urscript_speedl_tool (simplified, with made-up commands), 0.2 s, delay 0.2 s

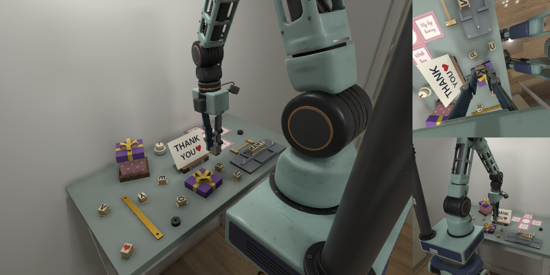R 12 411 640, 4 100 -6, 66 -8 -75, 23. Base. Camera 1358, -1 51 86, 100 3 0

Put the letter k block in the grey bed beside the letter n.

speedl(in_tool([0.249, 0.004, 0.057, -0.03, -0.02, -0.04]), a=5)
rq_move(255)
set_base([0.000, 0.000, 0.00])
